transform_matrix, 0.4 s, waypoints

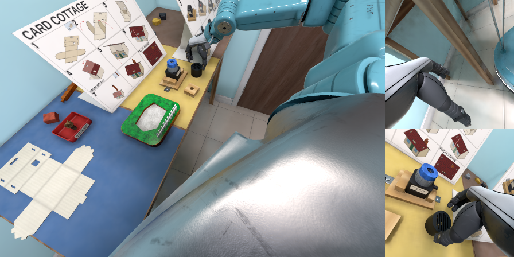R 537 -428 840, 0 0 -100, 100 0 0, 68, tips 15 6 124, 21 88 126, 4 88 125. L 108 347 508, 0 0 -100, -94 34 0, 96, tips 15 12 123, 21 -106 124, 4 -106 125. Base. Camera 160 -44 1236, 34 -32 -88, -69 -72 0
right matrix: -0.002 1.000 0.000 0.537 1.000 0.002 0.002 -0.428 0.002 0.000 -1.000 0.840; gripper: 0.068; thumb: 0.015 0.006 0.124; index: 0.021 0.088 0.126; middle: 0.004 0.088 0.125
left matrix: -0.337 -0.942 -0.002 0.108 -0.942 0.337 0.003 0.347 -0.002 0.003 -1.000 0.508; gripper: 0.096; thumb: 0.015 0.012 0.123; index: 0.021 -0.106 0.124; middle: 0.004 -0.106 0.125
base: 0.000 0.000 0.000

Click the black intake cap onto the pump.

right matrix: -0.001 1.000 -0.002 0.537 1.000 0.001 0.002 -0.426 0.002 -0.002 -1.000 0.806; index: 0.021 0.089 0.126
left matrix: -0.337 -0.942 -0.002 0.108 -0.942 0.337 0.003 0.347 -0.002 0.003 -1.000 0.507
